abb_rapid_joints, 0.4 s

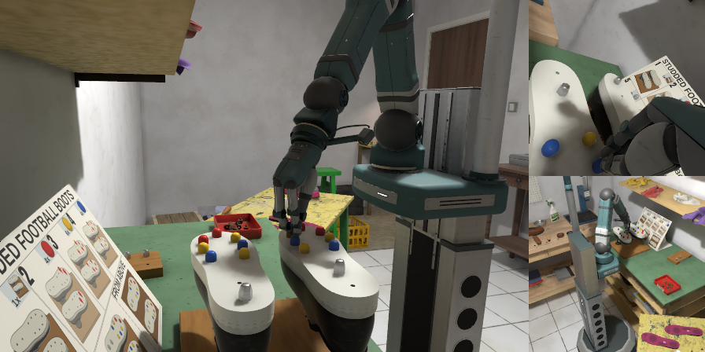R joints -38 15 124 4 0, 445 319 212, 0 0 -100, 79 61 0, 0, tips 15 41 124, 23 50 125, 6 48 125. Torso joints 713. Base. Camera 637 882 409, -24 -95 -19, -97 24 1
MoveAbsJ [-37.9,15.2,123.9,4.1,0.1], vmax, fine, tool0;
g_MoveTo 0.0;
Set_thumb [15.1,41.0,124.3];
Set_index [23.0,50.2,125.1];
Set_middle [5.7,47.9,125.1];
Set_torso [712.6];
Set_base [0.0,0.0,0.0];

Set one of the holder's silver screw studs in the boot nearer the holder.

MoveAbsJ [-38.0,11.5,123.0,8.5,0.2], vmax, fine, tool0;
g_MoveTo 0.3;
Set_thumb [16.2,51.7,121.2];
Set_index [22.5,46.3,124.0];
Set_middle [5.7,46.6,123.5];
